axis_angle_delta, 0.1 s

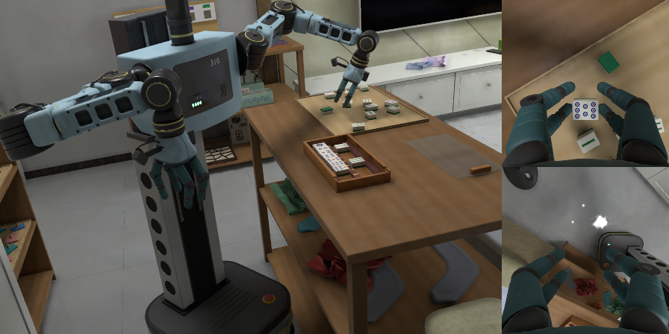R 373 -328 189, 0 0 -100, -100 -1 0, 56, tips 19 -36 131, 19 36 131, -19 36 131, -19 -36 131. L 165 589 83, -39 -15 -91, -38 92 1, 30, tips 18 24 131, 19 -22 130, -19 -27 131, -19 27 131. Base. Camera 1112 -862 648, -64 64 -42, 74 67 -11

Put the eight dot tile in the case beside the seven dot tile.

right position: 0.0 0.0 0.0; rotation: 1.00 -0.02 0.01 0.1; thumb: 0.0 0.0 0.0; index: 0.0 -0.1 0.0; middle: 0.0 0.0 0.0; ring: 0.0 0.0 0.0
left position: 4.2 -6.8 2.6; rotation: 0.04 0.05 1.00 18.2; gripper: 3.4; thumb: 0.0 0.1 0.0; index: 0.0 -0.3 0.1; middle: 0.0 0.3 0.0; ring: 0.0 -0.3 0.1
base: 0.0 0.0 0.0
